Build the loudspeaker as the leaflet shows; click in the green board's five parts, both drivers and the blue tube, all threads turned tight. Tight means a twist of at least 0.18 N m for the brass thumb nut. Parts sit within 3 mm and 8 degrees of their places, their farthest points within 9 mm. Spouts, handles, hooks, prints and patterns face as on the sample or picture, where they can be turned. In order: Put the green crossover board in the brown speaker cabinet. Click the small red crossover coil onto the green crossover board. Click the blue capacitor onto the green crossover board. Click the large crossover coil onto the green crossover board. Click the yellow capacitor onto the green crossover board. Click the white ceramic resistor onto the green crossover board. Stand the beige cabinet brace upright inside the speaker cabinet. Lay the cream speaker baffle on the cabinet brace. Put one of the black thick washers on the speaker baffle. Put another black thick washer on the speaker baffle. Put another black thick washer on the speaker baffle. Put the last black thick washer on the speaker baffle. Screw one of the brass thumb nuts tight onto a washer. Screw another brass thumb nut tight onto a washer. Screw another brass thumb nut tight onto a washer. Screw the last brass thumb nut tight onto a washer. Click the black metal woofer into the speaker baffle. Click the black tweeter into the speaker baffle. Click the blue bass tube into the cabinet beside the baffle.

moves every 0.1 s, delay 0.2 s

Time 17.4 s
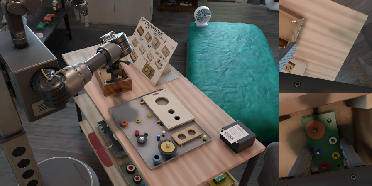C540 R463766592500600500538500407054e477669538 L412699657500600500441500580110e351620644

hold
R500502499
hold
hold
R500501500
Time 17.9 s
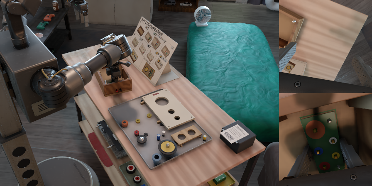C540 R463769592500600500538500407054e477672538 L412699657500600500441500580110e351620644

R500501500500500500510
hold
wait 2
R500498500500500500473
R500488499
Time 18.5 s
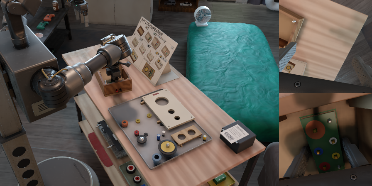C540 R463769592500600500538500407064e477672539 L412699657500600500441500580110e351620644

R500475499
R501458499
R502447495500501500500
R507451478500505500500e517462477
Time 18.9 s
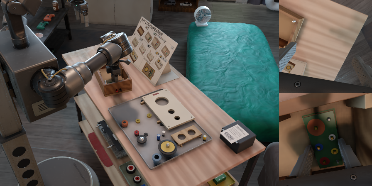C540 R463765592500600500538500407049e478669538 L412699657500600500441500580110e351620644

R513465458499509500500
R519483442499511500500
R522494435500512500500
R523500433500513501500
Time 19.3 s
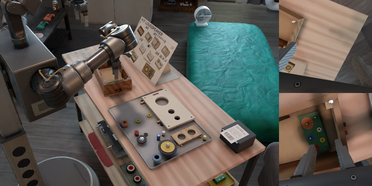C540 R467746582500600500530500405037e484656530 L411699657500600500441500580110e351620644

R522500433500514501500e533491442
R521501434499514500500e525485444
R520501434499513500500e522489442
R521506434499513501500e522500439
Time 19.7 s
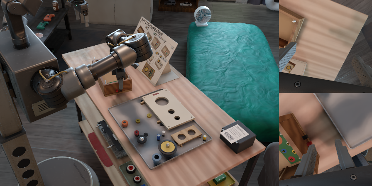C540 R475745560500600501516501401037e500653508 L412699657500600500441500580110e351620644

R522510435499513501500e520507438
R522516435499513500500e516512439
R520519437500512500500e512515438
R519521438500512500500e508518436
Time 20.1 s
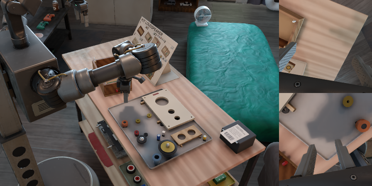C540 R485748532500600500496500400037e509652485 L412699657500600500441500580110e351620644

R520520438500512500500e504523432
R519521441499512500500
R518522446499511500500
R513521462500508500500
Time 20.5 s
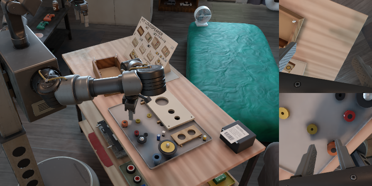C540 R492755510500600501481501402037e513659460 L412699657500600500441500580110e351620644

R507519477500505499500
R503511491
hold
R500500501
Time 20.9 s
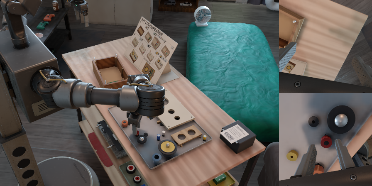C540 R498763494500600501470500405037e512666442 L412699656500600500441500580110e351620644

hold
hold
R500504500
R501508500500499501500
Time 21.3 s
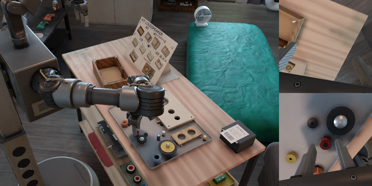C540 R498764494500600500470500405037e512667442 L412699657500600500441500580110e351620644

R501510500
R500508500500499500500
R500505500
hold
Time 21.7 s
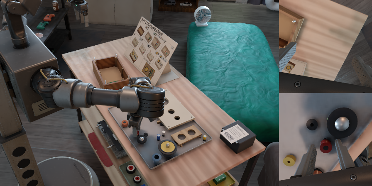C540 R499767494499600500470500405037e512669442 L412699657500600500441500580110e351620644

hold
R499500500500500500463
hold
hold
hold
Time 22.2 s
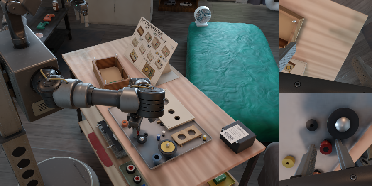C540 R499768494500600500471500404037e512670442 L412699657500600500441500580110e351620644

R500499500
R500492500
R500485500
R500482500
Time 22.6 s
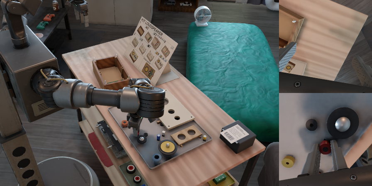C540 R499768494500600500471500404021e512670442 L412699657500600500441500580110e351620644

R500483500
R500490500
hold
hold
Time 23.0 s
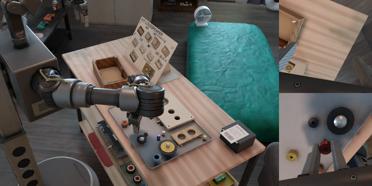C540 R499763494500600500471500404021e512666441 L412699657500600500441500580110e351620644

R496495509
R490490521500501500500e504489526
R484482537
R479478548500501500500
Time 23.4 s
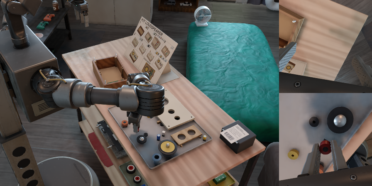C540 R499761494500600500471500404021e512665442 L412699657500600500441500580110e351620644

R475474555500502500500
R474474558
R473474559500502501500e492477565
R473476559500502501500e487477564
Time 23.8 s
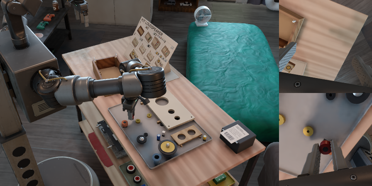C540 R490753511500600500469500405021e513658461 L412699657500600500441500580110e351620644

R473479561e483481564
R472484562500502500500e480488563
R472490563e477494562
R472494563501502500500e473498560
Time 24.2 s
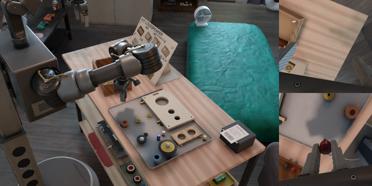C540 R479743534500600500467500406021e508650487 L412699657500600500441500580110e351620644

R471498563501502500500e471502558
R472500562501502500500e467503556
R472501563501502500500
R472503563501502500500
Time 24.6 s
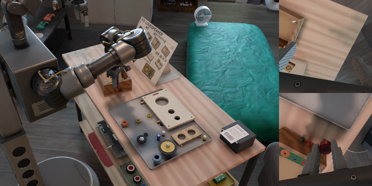C540 R468741559500600499464499407021e497649510 L412699657500600500441500580110e351620644

R474513557
R478523548500501500500
R487528531501501500500
R495525515501501499500
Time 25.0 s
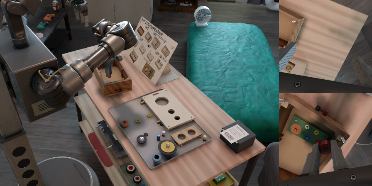C540 R456742582500600499462499408021e482652531 L412699657500600500441500580110e351620644

R500516504
hold
R501500499
hold
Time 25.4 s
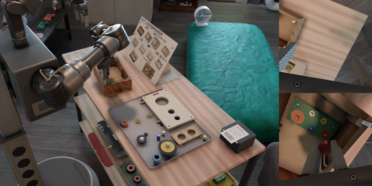C540 R452752591500600500461500408021e475660539 L412699657500600500441500580110e351620644

hold
hold
hold
hold
